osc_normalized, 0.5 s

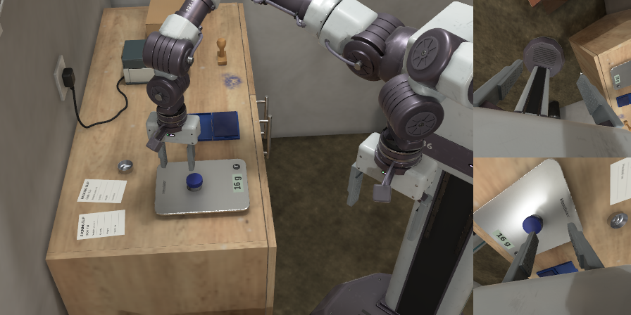R 323 -528 72, 2 2 -100, 53 -85 0, 55. L 307 -31 266, 0 0 -100, 0 -100 0, 104. Camera 910 193 971, -53 -49 -69, -66 75 -1

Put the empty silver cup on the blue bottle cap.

[0.207, -0.637, -0.114, 0.040, -0.078, -0.175, -0.05, 0.001, -0.003, -0.001, 0.000, 0.000, 0.000, -1.00]
